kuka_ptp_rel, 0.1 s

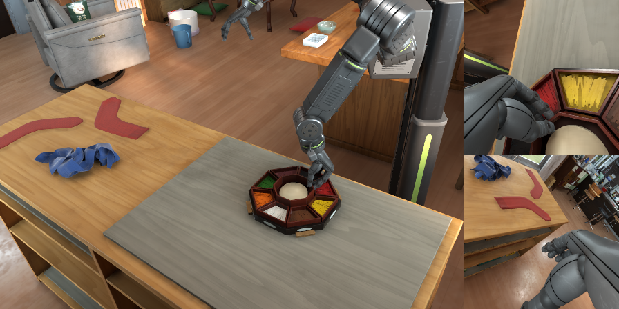R joints 123 26 -112 99 -98 67 -105, 565 -59 1135, 0 0 -100, 100 0 0, 81, tips 13 -10 103, 18 89 104, 3 90 105, -11 90 102, -24 88 86. L joints -19 130 -34 113 -48 43 8, 297 496 921, 39 10 -91, 87 29 40, 0, tips 13 -32 105, 20 -45 105, 5 -46 105, -9 -36 47, -18 -35 43. Torso joints 740. Base. Camera 330 1377 1681, 17 -79 -59, -99 -14 -9

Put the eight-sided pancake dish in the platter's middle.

L: PTP_REL {A1 -0.38, A2 -0.19, A3 0.26, A4 -0.18, A5 -0.12, A6 -0.10, A7 0.11}
L: GRIP(0.0)
L: SET_thumb({thumb_x -1.0, thumb_y 6.9, thumb_z 3.0})
L: SET_index({index_x 0.0, index_y -3.0, index_z 2.0})
L: SET_middle({middle_x 0.0, middle_y -3.0, middle_z 2.0})
